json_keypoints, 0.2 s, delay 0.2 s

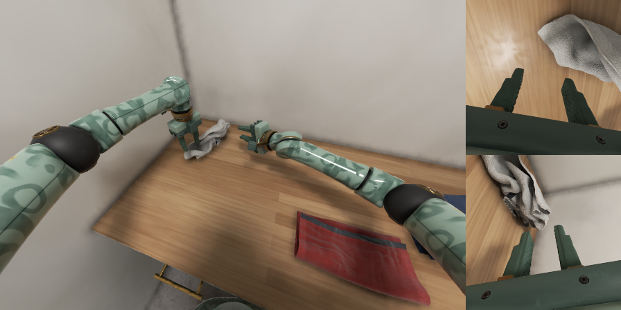R 666 -38 941, 71 64 -30, 23 20 95, 30. L 628 166 914, -1 -1 -100, 81 -59 0, 52. Base. Head 0 46. Camera 168 0 1324, 70 0 -72, 0 -100 0
{"right": {"points": [580.9, -115.0, 977.1, 660.1, -43.1, 917.2, 671.5, -33.4, 964.6]}, "left": {"points": [629.8, 167.5, 1033.7, 657.3, 144.7, 913.6, 599.2, 186.9, 913.8]}, "base": [0.0, 0.0, 0.000], "head": [0.000, 0.799]}

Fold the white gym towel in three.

{"right": {"points": [580.6, -115.0, 977.2, 659.8, -43.1, 917.3, 671.2, -33.4, 964.7]}, "left": {"points": [629.6, 167.4, 1033.8, 657.1, 144.6, 913.8, 599.0, 186.8, 913.9]}, "base": [14.2, 6.7, 0.026]}
